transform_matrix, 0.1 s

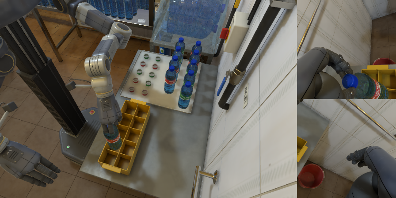R 400 -431 358, 0 0 -100, 100 0 0, 96, tips 15 -12 123, 21 106 124, 4 106 125, -13 107 122, -28 104 102. L 509 -205 309, 0 0 -100, -62 78 0, 21, tips 15 -29 124, 24 -66 125, 7 -64 125, -10 -42 56, -22 -42 51. Base. Camera 790 -457 995, -23 51 -83, 92 40 -1
right matrix: 0.000 1.000 -0.003 0.400 1.000 0.000 0.002 -0.431 0.002 -0.003 -1.000 0.358; gripper: 0.096; thumb: 0.015 -0.012 0.123; index: 0.021 0.106 0.124; middle: 0.004 0.106 0.125; ring: -0.013 0.107 0.122; little: -0.028 0.104 0.102
left matrix: -0.782 -0.623 -0.004 0.509 -0.623 0.782 0.001 -0.205 0.002 0.003 -1.000 0.309; gripper: 0.021; thumb: 0.015 -0.029 0.124; index: 0.024 -0.066 0.125; middle: 0.007 -0.064 0.125; ring: -0.010 -0.042 0.056; little: -0.022 -0.042 0.051
base: 0.000 0.000 0.000

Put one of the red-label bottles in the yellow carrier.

right matrix: 0.000 1.000 -0.001 0.400 1.000 0.000 0.001 -0.431 0.001 -0.001 -1.000 0.358
left matrix: -0.821 -0.571 -0.006 0.499 -0.571 0.821 -0.004 -0.240 0.007 0.000 -1.000 0.311; gripper: 0.006; thumb: 0.021 -0.062 0.110; index: 0.021 -0.046 0.118; middle: 0.006 -0.048 0.117
